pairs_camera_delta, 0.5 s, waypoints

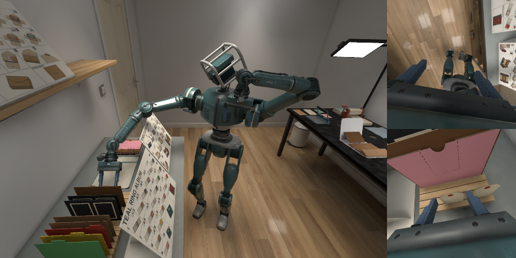R -446 294 907, 2 96 -28, -100 1 -5, 66. L 210 -39 840, -2 87 50, -90 -24 38, 110. Base. Camera 1649, 2 -87 -50

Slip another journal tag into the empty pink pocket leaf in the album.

R: position x=-1 y=-1 z=+1 rotation rx=-0.1 ry=+0.1 rz=+0.1 | L: position x=+0 y=+0 z=+0 | base forward=+0 left=+0 turn_left=+0.0
